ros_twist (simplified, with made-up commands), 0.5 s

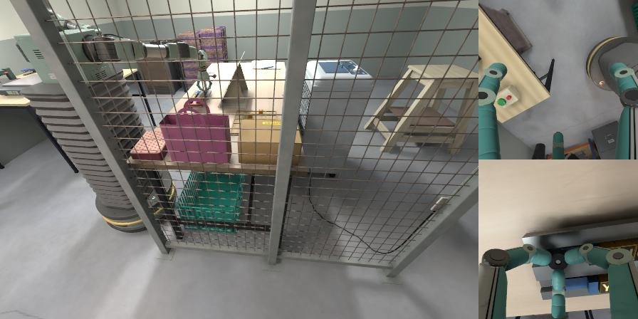R 576 -473 29, 0 1 -100, -81 58 1, 21, tips 0 -19 132, 16 9 133, -16 10 132. L 467 413 270, 0 0 -100, 0 -100 0, 142, tips 0 82 147, 71 -41 147, -71 -41 147. Base. Camera -898 -1015 579, 76 16 -63, 17 -98 -5

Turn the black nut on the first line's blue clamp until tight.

right_twist: {linear: {x: 0.000, y: 0.002, z: -0.001}, angular: {x: -0.01, y: 0.01, z: -2.22}}
right_gripper: {position: 0.006}
right_thumb: {thumb_x: 0.000, thumb_y: 0.000, thumb_z: 0.000}
right_index: {index_x: 0.000, index_y: 0.000, index_z: 0.000}
right_middle: {middle_x: 0.000, middle_y: 0.000, middle_z: 0.000}
left_twist: {linear: {x: 0.000, y: 0.000, z: 0.000}, angular: {x: 0.00, y: 0.00, z: 0.00}}
left_gripper: {position: 0.142}
left_thumb: {thumb_x: 0.000, thumb_y: 0.000, thumb_z: 0.000}
left_index: {index_x: 0.000, index_y: 0.000, index_z: 0.000}
left_middle: {middle_x: 0.000, middle_y: 0.000, middle_z: 0.000}
cmd_vel: {linear: {x: 0.000, y: 0.000}, angular: {z: 0.000}}
